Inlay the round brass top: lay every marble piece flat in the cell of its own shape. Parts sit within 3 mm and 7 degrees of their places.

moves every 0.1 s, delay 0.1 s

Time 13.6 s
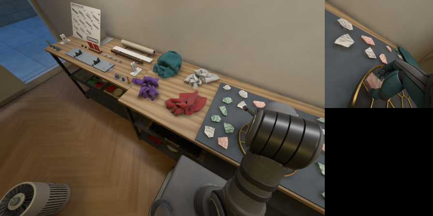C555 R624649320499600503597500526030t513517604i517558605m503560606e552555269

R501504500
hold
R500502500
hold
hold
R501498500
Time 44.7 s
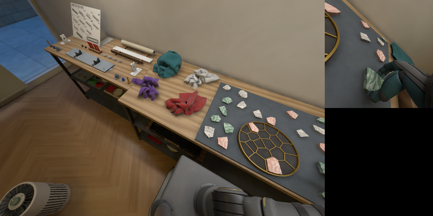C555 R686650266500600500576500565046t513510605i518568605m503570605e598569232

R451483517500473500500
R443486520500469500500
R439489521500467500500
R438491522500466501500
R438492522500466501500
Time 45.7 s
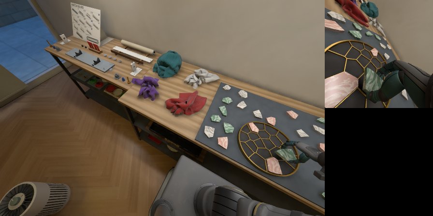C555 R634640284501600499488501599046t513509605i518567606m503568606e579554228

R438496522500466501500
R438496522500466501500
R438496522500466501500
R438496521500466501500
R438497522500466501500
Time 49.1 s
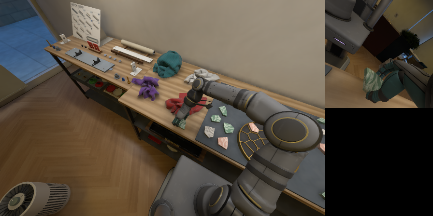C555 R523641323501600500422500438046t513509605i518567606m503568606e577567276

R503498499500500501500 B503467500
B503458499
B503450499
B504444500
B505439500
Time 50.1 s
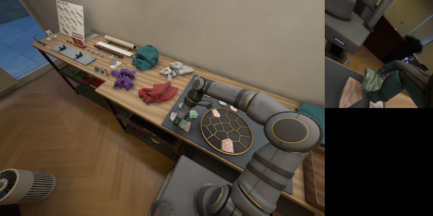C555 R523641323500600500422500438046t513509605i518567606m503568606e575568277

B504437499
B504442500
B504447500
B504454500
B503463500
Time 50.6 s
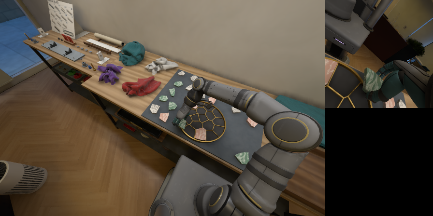C555 R523641323500600500422500438046t513509605i518567606m503568606e577568276

B502473500
B501482499
B500491499
hold
hold
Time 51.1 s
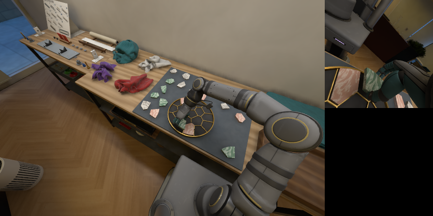C555 R523641323500600500422500438046t513509605i518567606m503568606e575568277

hold
hold
R500504499
R499508499
R499510500
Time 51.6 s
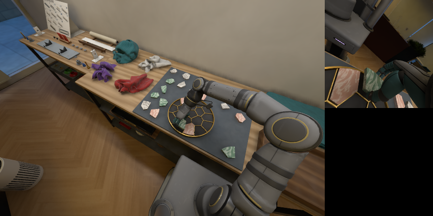C555 R523642323500600500422500438046t513509605i518567606m503568606e575568277

R499509500
R500507500
R500506499
hold
hold
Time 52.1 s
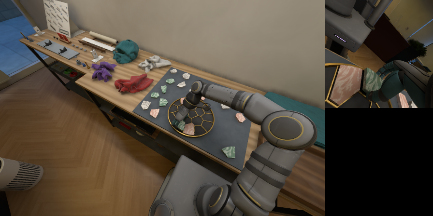C555 R522646323500600500422500438046t513509605i518567606m503568606e576569278

R501499500
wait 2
R501500499499499503500
R500501499499498505500
R500504499499498504500
R500506499
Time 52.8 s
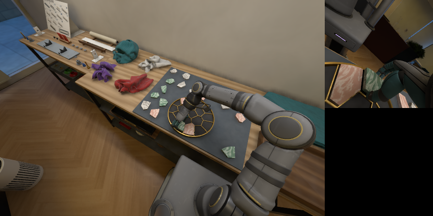C555 R522647323496600499423496436046t513509605i518567606m503568606e577571279

R501507500
R501506500
R501504500
R501502500
R501501500
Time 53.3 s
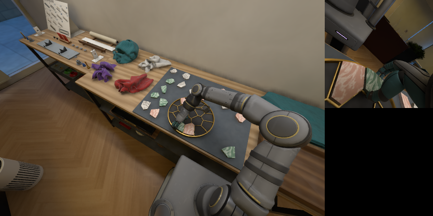C555 R522650323496600498423496436046t513509605i518567606m503568606e577572280

hold
hold
hold
Rt500506500i499497500m500497499
Rt500499500i500499500m500499500
Ri500501500m500501500
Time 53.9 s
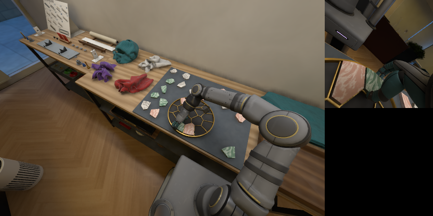C555 R522650323496600498423496436047t513508605i518567606m503569606e577573280

Rt500499500i500502500m500502500
Rt500498500i500503500m500503500
Rt500497500i500503500m500503500
hold
Rt500499500i500502500
R503495500500502500500t500501500
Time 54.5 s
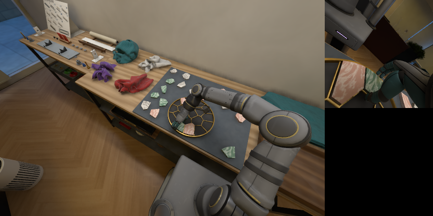C555 R522650323496600498423496436054t513505605i518571606m503572606e577572280

R507486502500505500500
R517481506499514500500t500504500i500498500m500497500
R530482512499525500500i500499500m500498500
R542487516499535499500t499501500i500500499
R549490519499540499500t499500500
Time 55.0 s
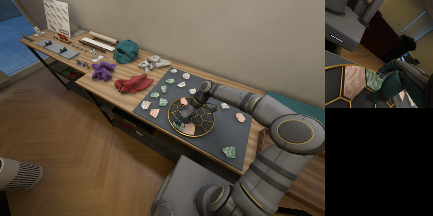C555 R532643327496600499408496460050t513508605i518571606m503570606e581568272

R550492519498542499500t500505499i500497499m500497499
R550494520499542499500t500500499i500499500m500499499
R550496520499542499500t500505499i500495500m500497499
R551497520499542499500t500499500i500500501m500501500
R551497520499543499500
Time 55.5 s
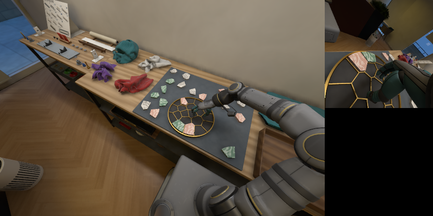C555 R555641336497600499404497527044t513511604i518568605m503568605e584563261

R550498520499542498500
R550498519499542498500
R550499519500542499500
R550499520500542499500
R550500520500542499500
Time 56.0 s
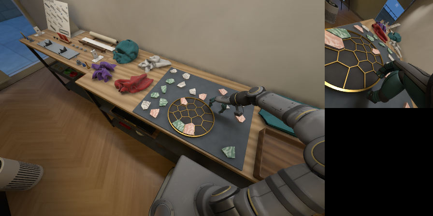C555 R578640345497600499443499582047t513510604i518569606m503569605e582559257

R550501521500542498500
R550502520500542498500
R549502520500542499500
R549503520500543499500
R549504521500543499500
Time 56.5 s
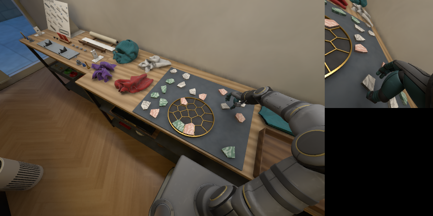C555 R602641354498600500508501600047t513510604i518569606m503569605e577559264

R549506521500542498500
R546507519500539498500
R541508517500535498500
R532509514500528498500
R522513510499520498500
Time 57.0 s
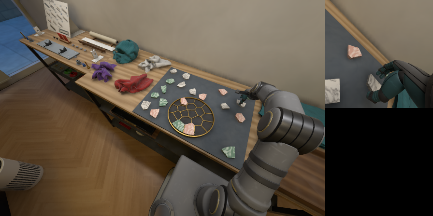C555 R623645363499600501565500576047t513510604i518569606m503569605e569567280

R513514506499512499500
R506514503
R502510501
hold
hold
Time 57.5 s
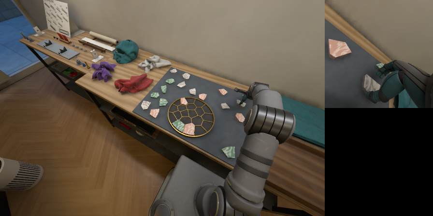C555 R625649364500600500571500571047t513510604i518569606m503569605e568572285

hold
R500500499
hold
R500502499
R500507499
R500510499
R501509499
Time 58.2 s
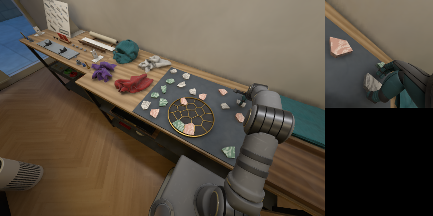C555 R625652364500600500570500571047t513510604i518569606m503569605e568573285

R501505499t500506500i500495499m500495500
Rt500511500i500490499m500489500
R500501500t500512500i500488499m500488500
Rt500501500i500499500m501500500
Rt500503499i499500500m500502499
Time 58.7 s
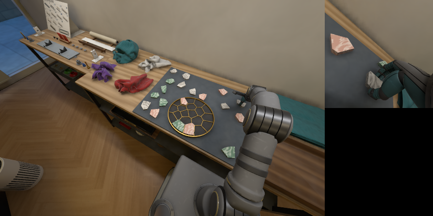C555 R625653364500600500570500571033t513516605i518561605m503562606e568573285

Rt500507499i499499500m500500499
R500495499t501509498i500495499
R500487499t501510499i500493499m500495500
R493480498501494500500i500492498m500495499
R479477495501484500500i500492499m500495499
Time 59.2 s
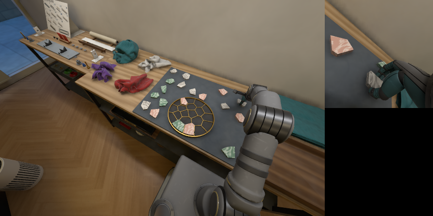C555 R625650364500600500569500572031t513518604i518561605m503563605e568571284

R464480491500473500500t500510498m500495499
R454483489500466500500
R449487488500462500500
R447489488500460500500
R447490488500459500500
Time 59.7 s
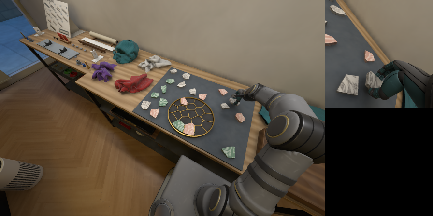C555 R604643359500600500524500597031t513518605i518561605m503563605e573560269

R447491488500459500500
R447493488500459501500
R446494488500459501500
R446495488500459501500
R447496488500459501500
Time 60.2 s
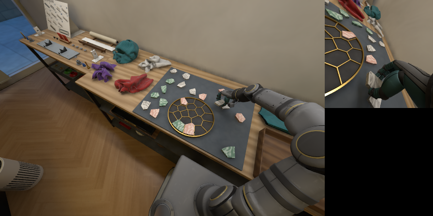C555 R580640354501600500460500592031t513518605i518561605m503563605e579559261

R447497488500460501500
R447497488499460501500
R446498487499459501500
R446499488500459501500
R447500488500460501500
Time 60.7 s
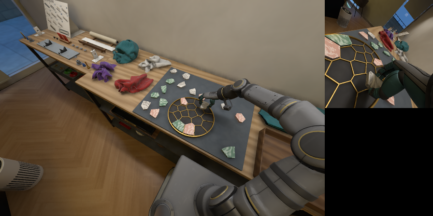C555 R555639348500600500413500549031t513518605i518560605m503562605e582563265

R447500488500460500500
R448501487500461500500
R449503488500462500500
R454505489499465500500
R461507491499470500500
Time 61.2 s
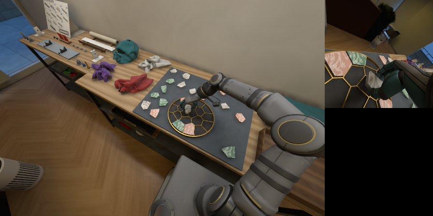C555 R530640343500600500401500489031t513518605i518560605m503563605e578570277

R472509493500478501500
R483511496500487501500
R492512498500494500500
R498511499500498500500
R500507499
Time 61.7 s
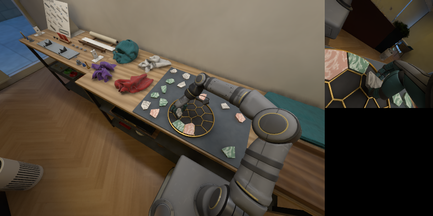C555 R522646341500600500405500467031t513518605i518560605m503563605e575575283

R501503499
hold
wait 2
R500500499501499500500
R500501499501498500500
R501504499501498500500
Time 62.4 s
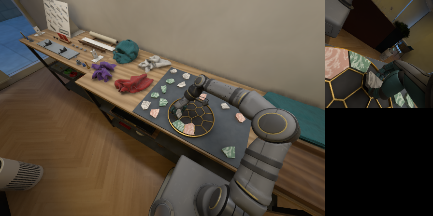C555 R522646340500600501406500467031t513518605i518560605m503563605e575575283

R501507499
R501508499
R500506499
R501504500
R501503500
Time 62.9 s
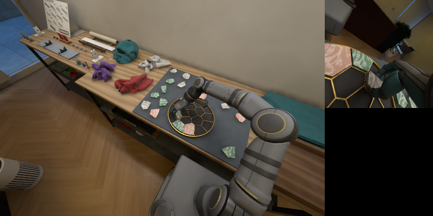C555 R522649340500600501406500466031t513518605i518560605m503563605e575576284

hold
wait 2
Rt500505499i500497499m500498499
Rt500501500i500500501m500499500
Rt500499500i500501500m500501500
Rt500499500i500502500m500502500
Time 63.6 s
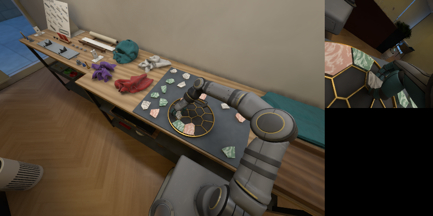C555 R522650340500600501406500466033t513517605i518562606m503563605e575576284

Rt500498500i500502499m500503500
Rt500497500i500503500m500503500
hold
Ri500502500m500501500
R502494500500501500500m500499500
R506486501500503500500m500499500
R517481505500510500500t500496500i500504500m500503500
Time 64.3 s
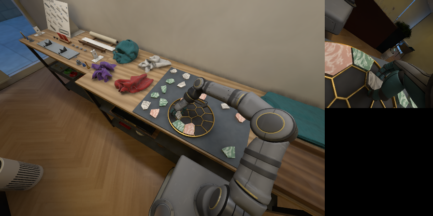C555 R523649340500600501406500466040t513513605i518565605m503566605e575575283

R533481510500520500500
R547485515500530500500
R556489517501535500500
R559492518501537500500
R559494518501537500500
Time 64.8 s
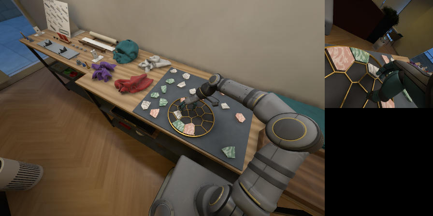C555 R543642347501600502401501512046t512510605i518569605m503569605e582569273

R559495519501537500500
R559496519501537500500
R559497519501537500500
R559498519501537500500
R559499519501537500500
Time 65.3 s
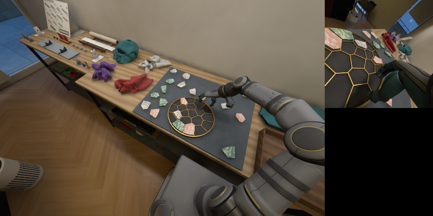C555 R571640356501600502425500566047t512510605i518569605m503569605e584567267

R559499519502537500500
R559499519502537500500
R558500518502536500500
R558501519501536500500
R559501519501537500500
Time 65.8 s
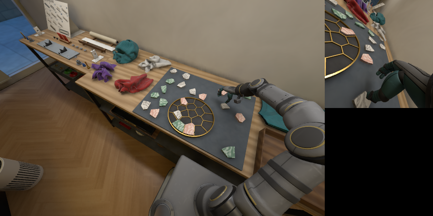C555 R595640364502600503469498595047t512510605i518569605m503569605e584567269

R558502519502537500500
R558503519502537500500
R558505519502537500500
R558506519501537500500
R554507518501534500500
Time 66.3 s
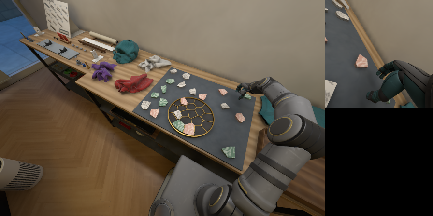C555 R623642373502600504528496596047t512510605i518569605m503569605e581576280

R547508517501530500500
R536511513501524499500
R524514509501516499500
R513515505501509499500
R505513503
